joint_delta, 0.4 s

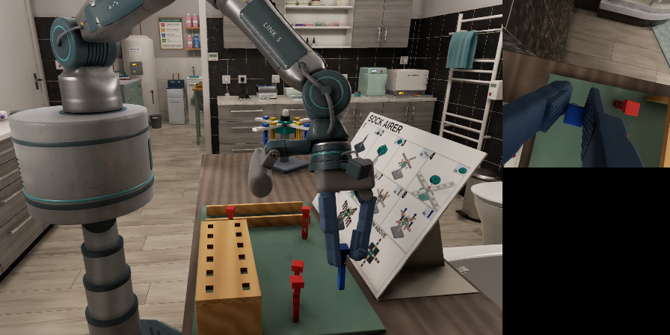R joints 63 66 67 -31 34 -103, 309 -709 117, -13 -37 -92, -90 43 -4, 17. Torso joints 337. Base. Camera -20 -1060 413, 43 85 -31, 89 -46 -1

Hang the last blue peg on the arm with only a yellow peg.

R441414625550482782483 B500500500
